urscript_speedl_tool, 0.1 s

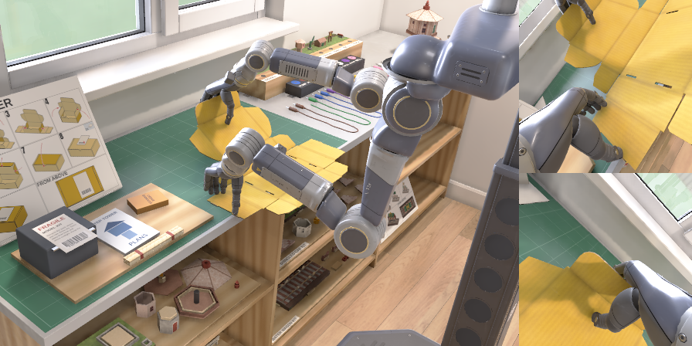R -77 712 1531, -2 100 1, -87 -2 50, 54, tips 14 12 124, 21 82 125, 4 81 125, -13 83 122, -27 84 109. L -30 796 1231, -1 100 1, 42 1 -91, 80, tips 15 0 124, 21 -94 125, 4 -96 125, -12 -94 122, -27 -93 108. Base. Camera 1572, 3 50 86, 100 -6 0

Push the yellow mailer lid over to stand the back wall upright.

speedl(in_tool([0.000, -0.037, -0.014, 0.28, -0.01, -0.17]), a=5) # right
rq_move(110) # right
set_thumb([0.000, 0.000, 0.000]) # right
set_index([0.000, 0.000, 0.000]) # right
set_middle([0.000, 0.000, 0.000]) # right
set_ring([0.000, 0.000, 0.000]) # right
set_little([0.000, 0.000, 0.000]) # right
speedl(in_tool([0.000, 0.000, 0.000, 0.00, 0.00, 0.00]), a=5) # left
rq_move(46) # left
set_thumb([0.000, 0.000, 0.000]) # left
set_index([0.000, 0.000, 0.000]) # left
set_middle([0.008, 0.009, 0.007]) # left
set_ring([0.000, 0.000, 0.000]) # left
set_little([0.000, 0.000, 0.000]) # left
set_base([0.000, 0.000, 0.00])
